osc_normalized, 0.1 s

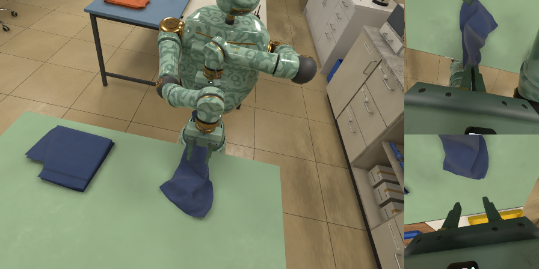R 610 -12 1089, 27 -1 -96, -1 100 -2, 50. L 393 -21 1137, 17 2 -98, 0 -100 -2, 5. Base. Camera 1115 -17 1756, -68 0 -74, -15 98 14

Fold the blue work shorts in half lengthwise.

[0.002, -0.041, 0.070, 0.040, -0.012, -0.021, 0.09, -0.002, -0.002, 0.000, 0.000, 0.003, 0.000, 1.00, 0.000, 0.000, 0.000]
